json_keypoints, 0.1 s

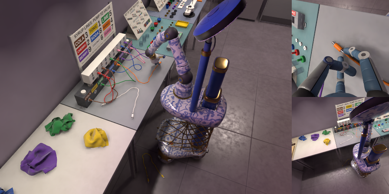R 383 -293 884, -13 -57 -81, 17 79 -59, 26, tips 0 29 102, 15 9 147, -15 9 146. Base. Camera -143 1226 2169, 27 -62 -74, -92 -39 -1
{"arm": {"points": [399.1, -224.1, 980.5, 379.6, -311.3, 897.1, 387.4, -274.8, 869.9], "thumb": [0.0, 28.5, 102.2], "index": [15.1, 8.7, 146.9], "middle": [-14.7, 9.1, 146.3]}, "base": [0.0, 0.0, 0.000]}

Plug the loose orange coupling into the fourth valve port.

{"arm": {"points": [398.4, -230.8, 969.5, 377.9, -317.7, 886.1, 386.1, -281.5, 859.1], "thumb": [0.0, 28.4, 102.5], "index": [15.1, 8.6, 146.9], "middle": [-14.6, 9.0, 146.3]}, "base": [0.1, 0.0, 0.000]}
